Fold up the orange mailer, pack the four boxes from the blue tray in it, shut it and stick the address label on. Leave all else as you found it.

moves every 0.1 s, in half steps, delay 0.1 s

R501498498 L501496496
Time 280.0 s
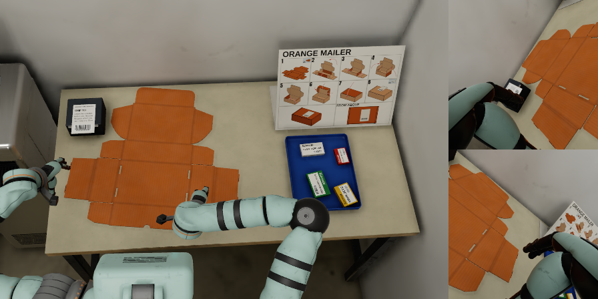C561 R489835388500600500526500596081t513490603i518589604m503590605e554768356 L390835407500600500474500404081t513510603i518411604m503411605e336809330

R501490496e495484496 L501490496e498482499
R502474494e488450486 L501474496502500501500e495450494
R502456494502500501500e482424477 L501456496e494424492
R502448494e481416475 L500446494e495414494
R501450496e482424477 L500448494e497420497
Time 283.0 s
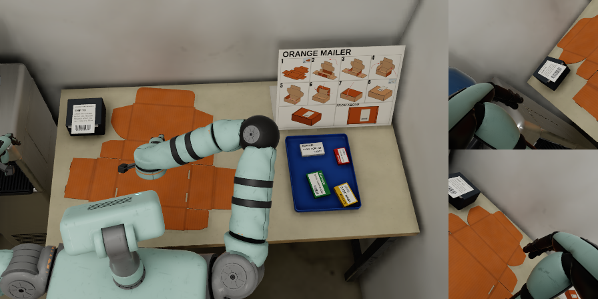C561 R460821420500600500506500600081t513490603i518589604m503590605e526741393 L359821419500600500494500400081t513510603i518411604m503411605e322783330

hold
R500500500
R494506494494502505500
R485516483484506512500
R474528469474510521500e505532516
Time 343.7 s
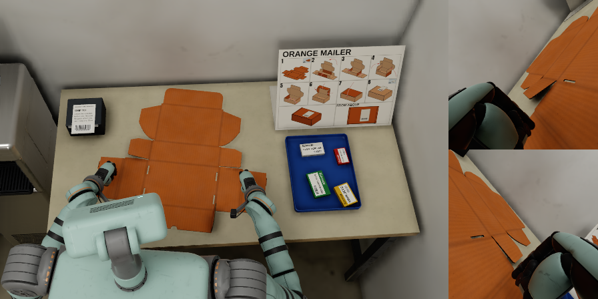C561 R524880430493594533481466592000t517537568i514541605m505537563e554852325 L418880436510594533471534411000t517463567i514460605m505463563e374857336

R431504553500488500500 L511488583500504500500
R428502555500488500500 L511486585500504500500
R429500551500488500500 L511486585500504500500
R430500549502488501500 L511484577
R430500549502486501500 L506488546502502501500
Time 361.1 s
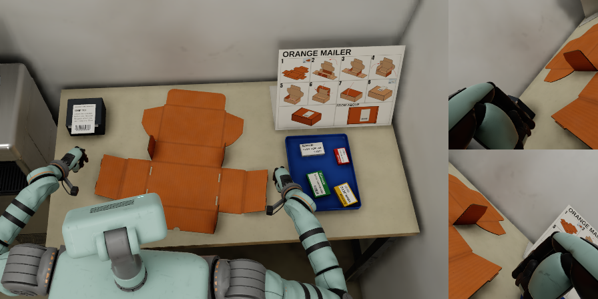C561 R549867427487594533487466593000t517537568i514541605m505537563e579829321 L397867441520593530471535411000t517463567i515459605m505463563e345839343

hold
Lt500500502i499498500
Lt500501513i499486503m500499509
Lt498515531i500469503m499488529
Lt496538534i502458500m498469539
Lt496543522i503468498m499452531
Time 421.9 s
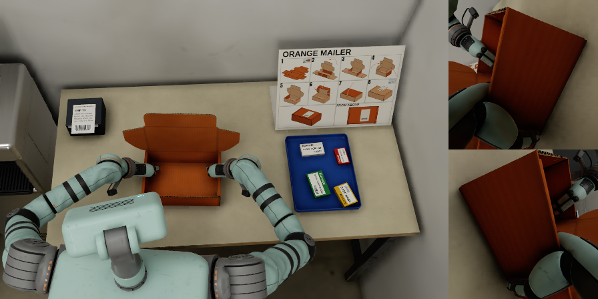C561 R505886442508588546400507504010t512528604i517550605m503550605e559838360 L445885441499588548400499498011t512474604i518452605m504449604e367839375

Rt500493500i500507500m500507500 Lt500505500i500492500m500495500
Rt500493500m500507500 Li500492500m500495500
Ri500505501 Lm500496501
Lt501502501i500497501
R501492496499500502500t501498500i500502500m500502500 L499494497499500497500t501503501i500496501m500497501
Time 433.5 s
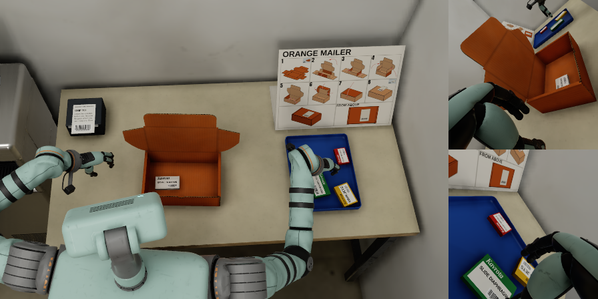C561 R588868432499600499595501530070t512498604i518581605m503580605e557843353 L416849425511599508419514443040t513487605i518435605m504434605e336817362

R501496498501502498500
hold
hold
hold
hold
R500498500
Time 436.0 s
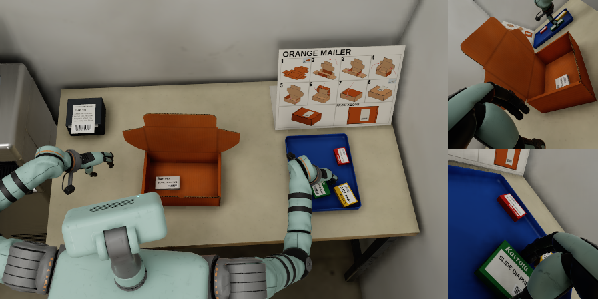C561 R588886433500600500596500527070t512498604i518581605m503580605e557844352 L416849425511599508419514443040t513487605i518435605m504434605e336817362

hold
Rt500503500i500498500m500497500
Rt500509500i500492500m500492500
Rt500512500i500489500m500488500
Rt500504500i500499500m501500500
Rt500505500i500498500m500499500
Rt500511500i500495500m500497499
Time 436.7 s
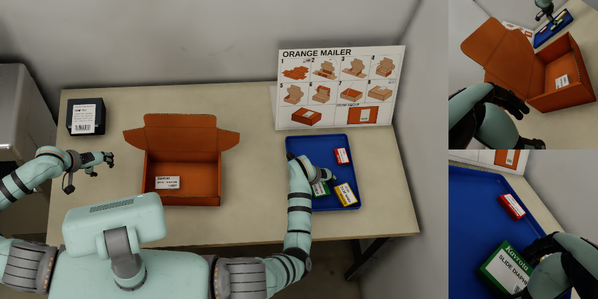C561 R588886433500600500596500527055t513506604i518574606m503574606e556844352 L416849425511599508419514443040t513487605i518435605m504434605e336817362

Rt501517499i500489500m500493499
hold
R501490498t501516498i500489499m500492499
R498454499e507494504
R490418499500496500500e507494504
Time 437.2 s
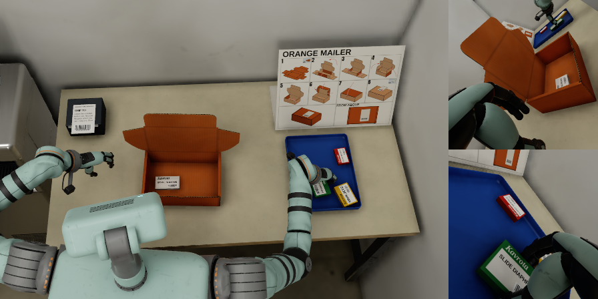C561 R588885433500600500596500527051t513509605i518572606m503572605e556844352 L416849425511599508419514443040t513487605i518435605m504434605e336817362

R461414496500480500500m500494499
R428430494500464500500
R406450491500454500500
R394464489500448500500e494512479
R389470492497444501500e497508482
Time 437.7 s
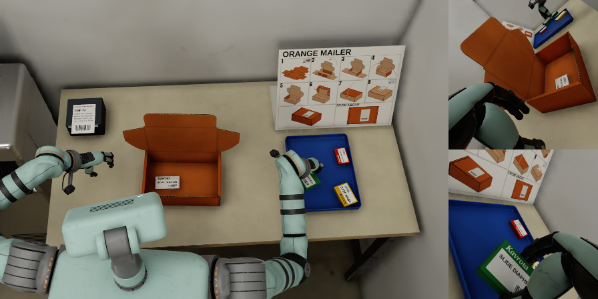C561 R571867432500600500585499553051t513508605i518571605m503572605e556846349 L416849425511599508419514443040t513487605i518435605m504434605e336817362

R391472493497444501500e495506490
R389472492499446502500e490506497
R385474493499446502500e488506505
R382478494499450502500e483506514
R382482496499456502500e474506521
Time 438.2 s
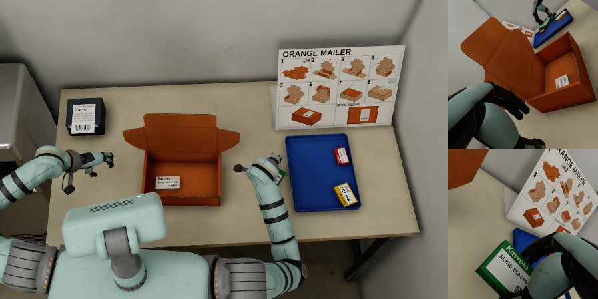C561 R541860430501600500548500588051t513508605i518571605m503572605e554848346 L416849425511599508419514443040t513487605i518435605m504434605e336817362

R381488498499462502500e466506527
R380492500499466502500
R380494502499468502500
R382498502501470503500
R384508501501472503500
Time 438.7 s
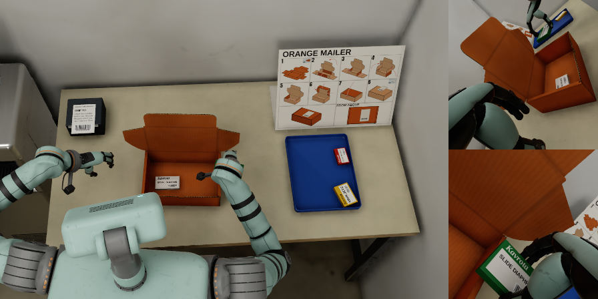C561 R508858431501600500516500599051t513508605i518571605m503572605e544850354 L416849425511599508419514443040t513487605i518435605m504434605e336817362

R395522500499476502500e466500527
R428552502499484502500
R463580503501490503500
R489594503
R500592500
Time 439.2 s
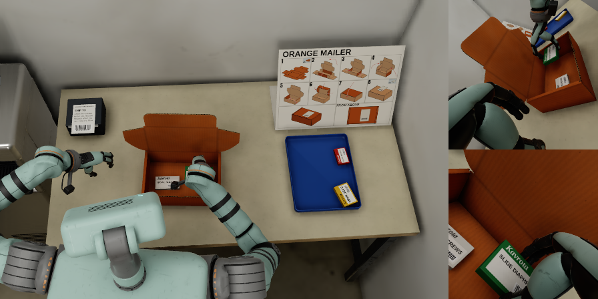C561 R488873432501600500500500600051t513508605i518571605m503572605e537851358 L415849425512599508419514443040t513487605i518435605m504434605e336817362

R503568499
R503538499
R503516499
hold
hold
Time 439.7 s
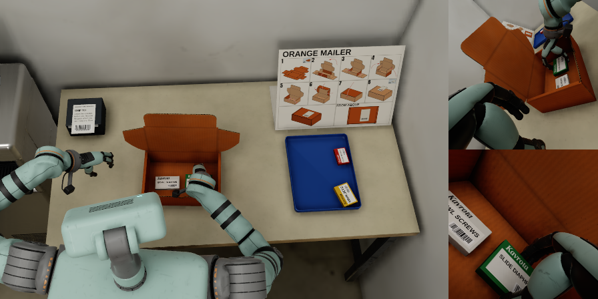C561 R488886432500600500500500600051t513508605i518571605m503572605e539851355 L416849425512599508419514443040t513487605i518435605m504434605e336817362

hold
hold
hold
R503498499
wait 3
Rt500509500i500495500m500497500
R501496496t501500500i500499500m500499500
R501494496t500499500i500501500m500501500
R503486499t500499500i500502500m500502500e504494508
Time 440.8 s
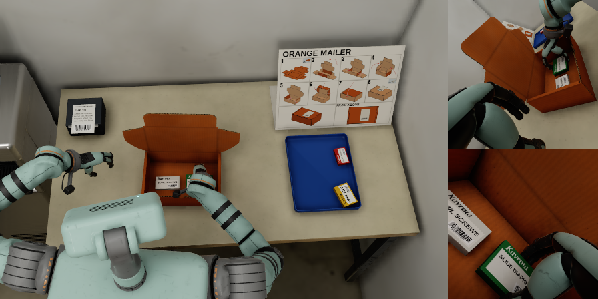C561 R488886432500600500500500600052t513507605i518572605m503572605e539851354 L416849425512599508419514443040t513487605i518435605m504434605e336817362

R501450498t500499500i500502500m500503500e500494513
R502412494t500498500i500503500m500503500e493496517
R508398494500502500500t500497500i500503500e486496519
R520400496500504500500e486496517
R554422494501514504500m500501500e506496500
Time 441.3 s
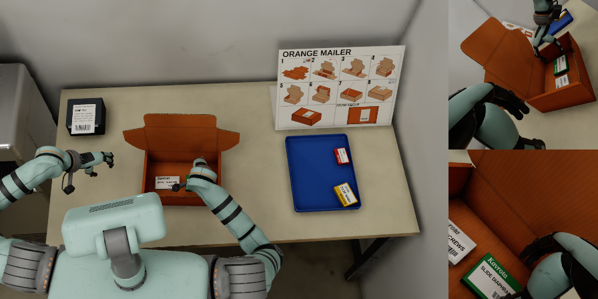C561 R489870431500600500500500600059t513504605i518576605m503576605e538850357 L416849425512599508419514443040t513487605i518435605m504434605e336817362

R592450494504522508500
R616474493504528508500
R624490493504530508500
R626496494506530506500
R624498493506530506500e555490452
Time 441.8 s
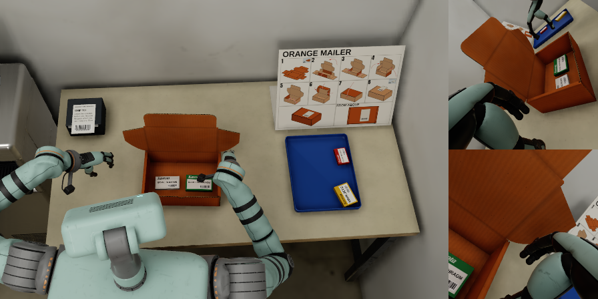C561 R513859430493600504520497598061t513503605i518576605m503576605e547850350 L416849425512599508419514443040t513487605i518435605m504434605e336817362

R621502494506532508500e550488455
R621504494506534508500
R623506495508536509500
R621510494508536509500
R621512494508536509500
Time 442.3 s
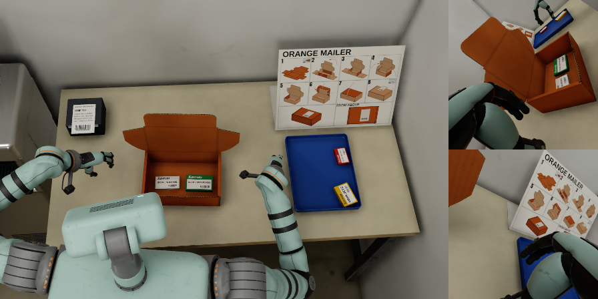C561 R546860430487598513550495587061t513503605i518576605m503576605e559847337 L416849425512599508419514443040t513487605i518435605m504434605e336817362

R621514494508536509500
R619514494508536509500
R619516494506538508500
R619514494508538509500
R619514496508538509500e517486507
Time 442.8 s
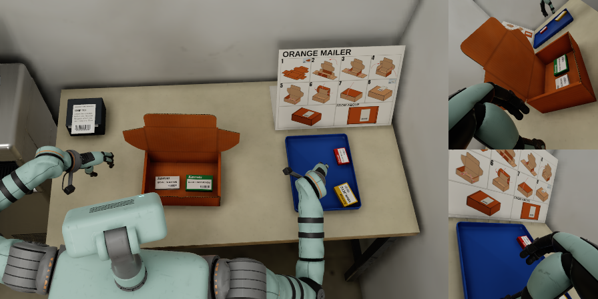C561 R580864429484596524576497564061t513503605i518576605m503576605e564845332 L416849425512599508419514443040t513487605i518435605m504434605e336818362

R619514496508538509500
R611514495506534508500
R566508496505522504500
R520502498502508501500
hold
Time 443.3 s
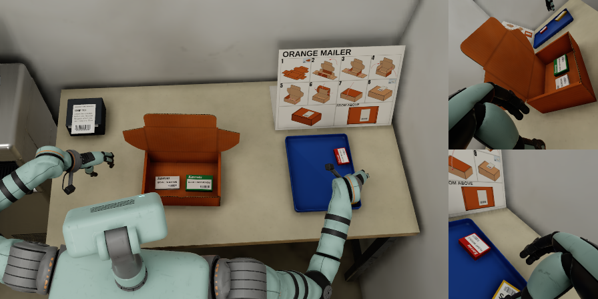C561 R609868428485593534592501539061t513503605i518576605m503576605e568841335 L416849425511599508419514443040t513487605i518435605m504434605e336818362

hold
hold
hold
R498496499
R496496499
hold
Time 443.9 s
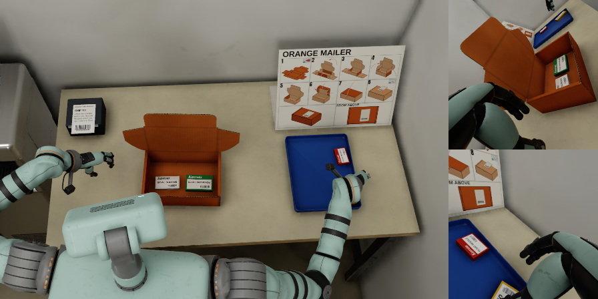C561 R609868428485593534592501538061t513503605i518576605m503576605e568841335 L416849425511599508419514443040t513487605i518435605m504434605e336818362

hold
hold
R497516501487500494500t500501500i500499500m500499500
R497534503475500488500t500507500i500495500m500497500
R496538505471500487500t500502500i500498500m500499500
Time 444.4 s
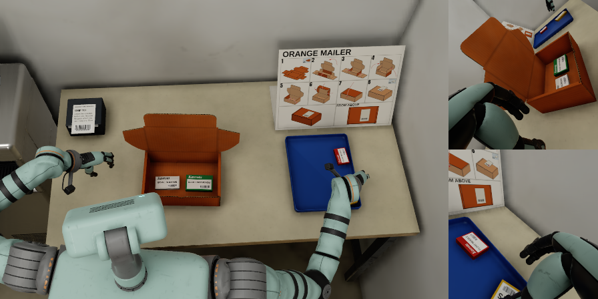C561 R608870428487594531592500538061t513503605i518576605m503576605e568841336 L416849424511599508419514443040t513487605i518435605m504434605e336818362

R494538505468500488500t500499500
R495538503468500488500
R496538501473498487500i500501500
R498534499483498493500
R499530497
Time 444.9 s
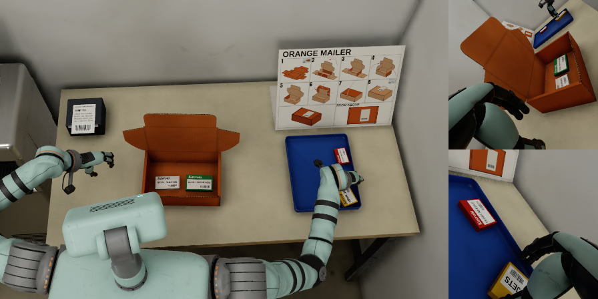C561 R608882429499600503592500539058t513504605i518574605m503575605e565840347 L416849425511599508419514443040t513487605i518435605m504434605e336818362

R498516499
hold
R501502498500500500500
hold
Rt500501500i500497500m500497500
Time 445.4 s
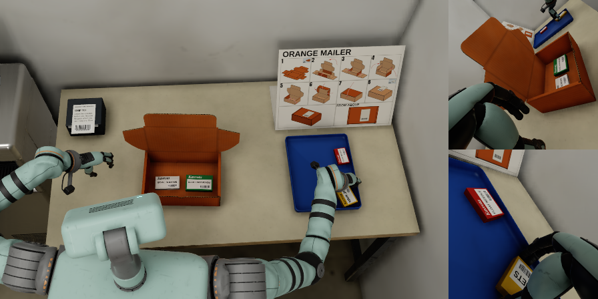C561 R608886429501600500592500539058t513504605i518575605m503575605e564840348 L416849424512599508419514443040t513487605i518435605m504434605e336818362

Rt500507500i500495500m500495500
Rt500510500i500495500m500495500
Rt500504500i500495500m500495500
Rt500498500i500495500m500495500
Rt500503500i500498500m500499500
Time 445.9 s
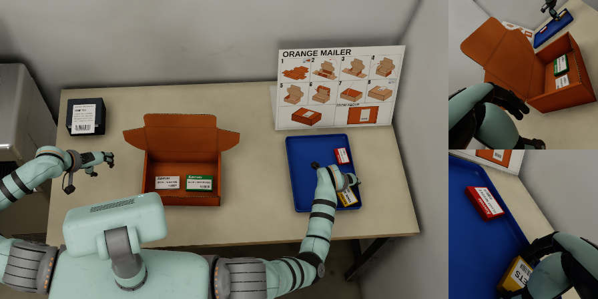C561 R608886429500600500592500539048t513510605i518570605m503570605e564840348 L416849425511599508419514443040t513487605i518435605m504434605e336817362

Rt500512499i500496500m500499500
Rt501519497i499493499m500498499
R498488499i499491499m500496499
R496452499t501517497i500488498m500492498
R490416499500498500500m500492499e509490499
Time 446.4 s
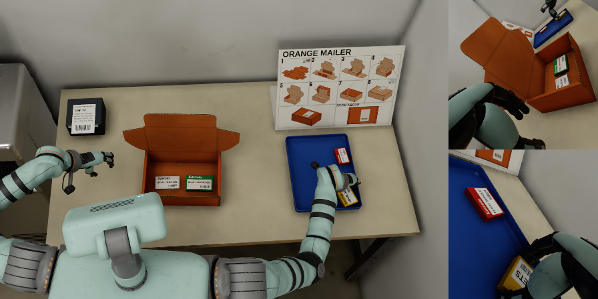C561 R608886429500600500592500539045t513512604i517569605m503570605e564840348 L416849425511599508419514443040t513487605i518435605m504434605e336817362

R454416498500486500500e503500490
R418434499500472500500e490514484
R395456500498464499500e483522482
R382470500498462499500e480522485
R379476499499460502500e478520489
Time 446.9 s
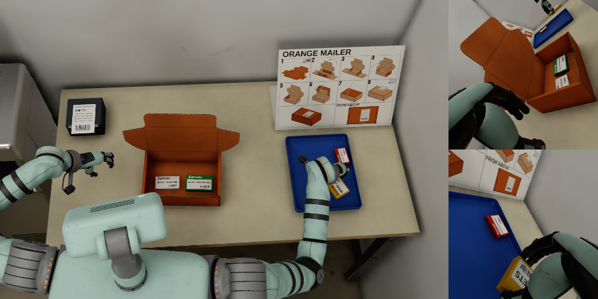C561 R592868429501600500584499555045t513511604i518568605m503569605e563842344 L416849425511599508419514443040t513487605i518435605m504434605e336817362

R376478500499460502500e477518495
R379478499499460502500
R379478499499460502500
R378478501499460502500
R376478500499460502500
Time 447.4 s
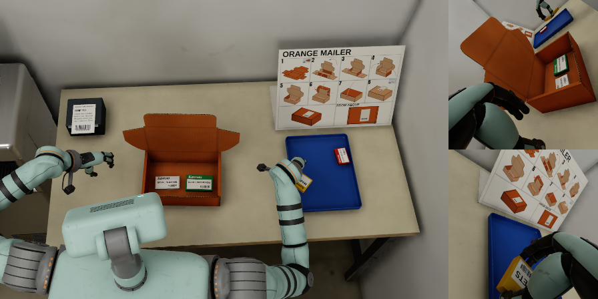C561 R559862429501600500558499581045t513511604i518568605m503569605e557848342 L416849425511599508419514443040t513487605i518435605m504434605e336817362

R376482500499464502500e469510526
R376486500499466502500e466508529
R378490501497470501500e456510532
R378492501499472502500e449508534
R376496500499474502500e447508534 L501498498
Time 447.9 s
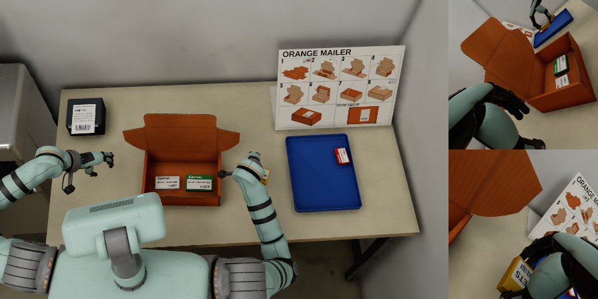C561 R525859430501600500529500596045t513511604i518568605m503569605e547851349 L416849425511599508419514443040t513487605i518435605m504434605e336817362

R378498501499476502500e445504533
R380498502499476502500e445502533
R382504500501476503500e450498530
R405534501502482501500e474498517
R436566503500488500500e499498504
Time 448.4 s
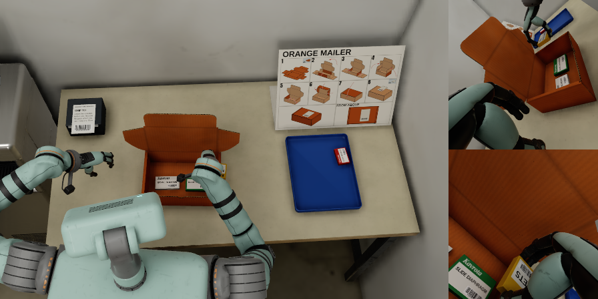C561 R491859431500600500506500600045t513511604i518568605m503569605e532852358 L416849425512599508419514443040t513487605i518435605m504434605e336817362

R470588503499494502500e517500493
R493594502
R504570499
R505540497
R503518497
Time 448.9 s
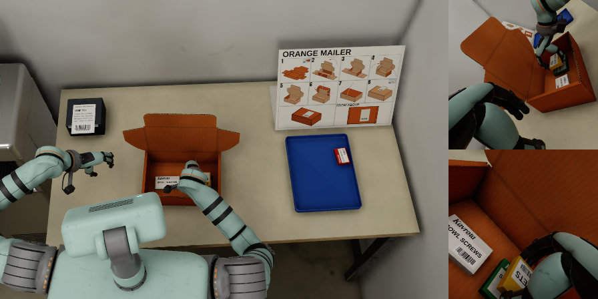C561 R482880432501600499500501600045t513511604i518568605m503569605e533852357 L416849425512599508419514443040t513487605i518435605m504434605e336817362

hold
hold
hold
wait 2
R505496497
hold
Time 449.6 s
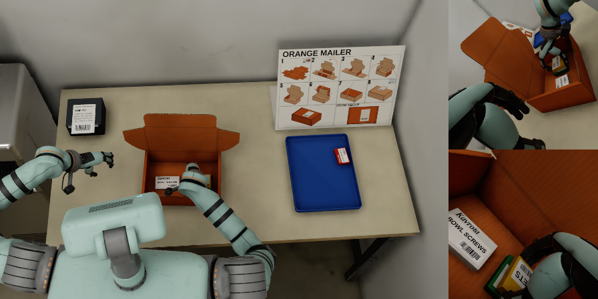C561 R482883432500600500500500600045t513511604i518568605m503569605e534852356 L416849425512599508419514443040t513487605i518435605m504434605e336817362

hold
hold
Rt501509499i499494499m500497499
R503494499t499500500i500499500m500499500
Rt500499500i500501500m500501500
R501488498t500499500i500502500m500502500
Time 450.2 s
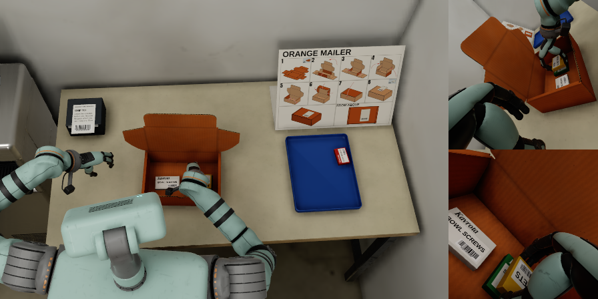C561 R483882432500600500500500600047t513509604i518569605m503569605e534852356 L416849425512599508419514443040t513487605i518435605m504434605e336817362

R501452496t500499500i500502500m500503500
R504414495t500498500i500503500m500503500
R514402494501498498500t500492500i500508500m500508500e490494520
R533408494501498496500t500488500i500512500m500511500e500492519
R569438495501498492500e526492504
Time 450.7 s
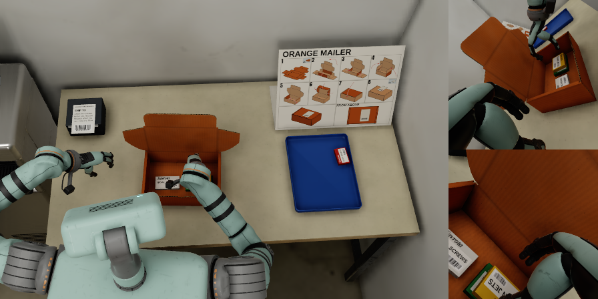C561 R485865431500600500499500600059t513504604i518576605m503576605e532852358 L416849425512599508419514443040t513487605i518435605m504434605e336817362

R602468495499496489500
R617486495500496487500
R619494494502496488500
R617496495502496488500
R616496499500496487500
